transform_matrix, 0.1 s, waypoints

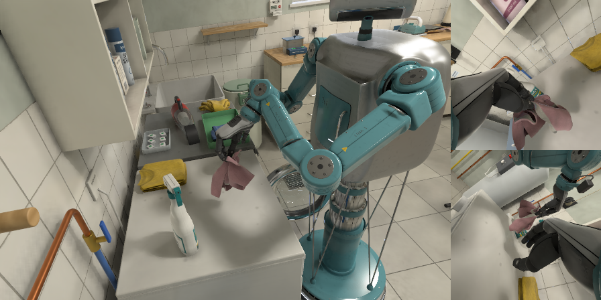R 414 -111 1025, 43 16 -89, 36 87 33, 39, tips 15 20 125, 21 74 125, 4 74 125. L 507 75 1083, 17 5 -98, -95 -25 -17, 0, tips 12 -39 125, 21 -49 125, 4 -51 125. Base. Camera 584 782 1555, -9 -84 -53, -98 17 -10
right matrix: -0.830 0.360 0.425 0.414 0.462 0.872 0.163 -0.111 -0.312 0.331 -0.890 1.025; gripper: 0.039; thumb: 0.015 0.020 0.125; index: 0.021 0.074 0.125; middle: 0.004 0.074 0.125
left matrix: 0.257 -0.952 0.169 0.507 -0.966 -0.253 0.046 0.075 -0.001 -0.175 -0.985 1.083; gripper: 0.000; thumb: 0.012 -0.039 0.125; index: 0.021 -0.049 0.125; middle: 0.004 -0.051 0.125
base: 0.000 0.000 0.000

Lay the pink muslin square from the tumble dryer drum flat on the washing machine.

right matrix: -0.821 0.221 0.526 0.407 0.313 0.946 0.091 -0.088 -0.478 0.239 -0.845 1.034; gripper: 0.038; thumb: 0.016 0.020 0.125
left matrix: 0.256 -0.951 0.171 0.514 -0.967 -0.251 0.048 0.060 -0.003 -0.178 -0.984 1.084; thumb: 0.019 -0.075 0.107; index: 0.019 -0.027 0.114; middle: 0.005 -0.041 0.119
base: 0.001 0.000 0.000
